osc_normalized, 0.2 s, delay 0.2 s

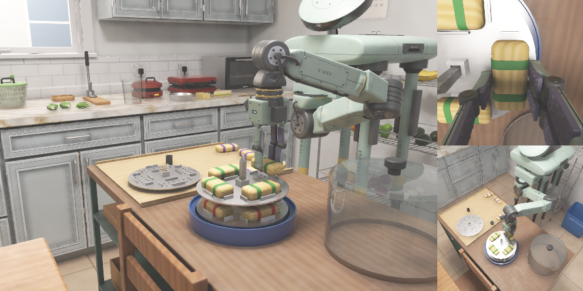R 645 260 143, 0 0 -100, -100 2 0, 39. Base. Camera 1238 951 417, -53 -81 -26, -84 55 0

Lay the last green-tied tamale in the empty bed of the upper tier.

[0.003, 0.002, -0.065, 0.001, 0.000, 0.015, 0.42, 0.000, 0.000, 0.000]
